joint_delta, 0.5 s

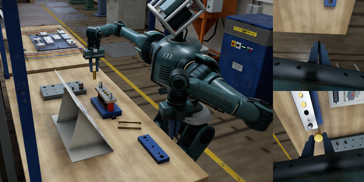R joints 121 79 -109 124 -79 97 -47, 344 -338 218, 0 -1 -100, 100 2 0, 23. L joints 141 97 -118 127 -79 112 -65, 287 400 240, -1 -1 -100, -99 16 0, 5. Torso joints 378. Base. Camera 789 1099 809, -40 -81 -43, -90 43 4

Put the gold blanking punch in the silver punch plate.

R435468488617463419640477 L500501500501500500500495
